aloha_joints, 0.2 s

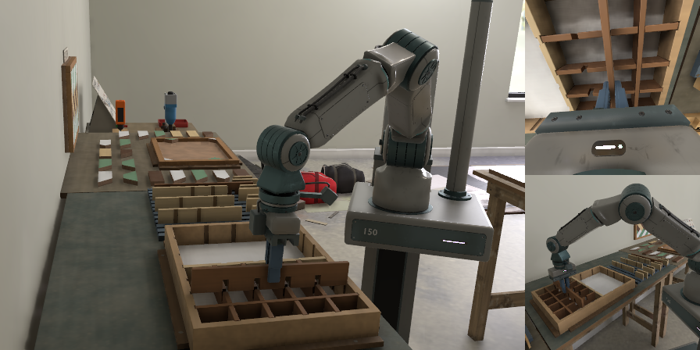R joints 2 49 -33 78 27 59 24, 630 -223 75, 1 -3 -100, 89 46 0, 8. Torso joints 487. Base. Camera 1538 -55 502, -94 -20 -26, -22 97 5
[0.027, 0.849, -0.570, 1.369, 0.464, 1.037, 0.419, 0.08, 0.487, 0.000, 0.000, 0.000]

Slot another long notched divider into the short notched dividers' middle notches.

[0.031, 0.855, -0.565, 1.367, 0.467, 1.040, 0.418, 0.00, 0.487, 0.000, 0.000, 0.000]
